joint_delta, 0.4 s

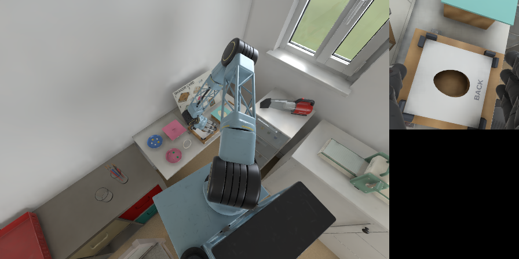R joints 42 76 28 113 56 -58 61, 587 -280 76, 13 -53 -84, -92 -39 10, 148, tips 0 -87 176, 30 85 178, 0 85 178, -30 85 178. Torso joints 815. Camera 0 166 1133, 46 -28 -84, -52 -85 0

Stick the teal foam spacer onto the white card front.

R513458464562353508482501t500499500i500500500m500500500r500500500
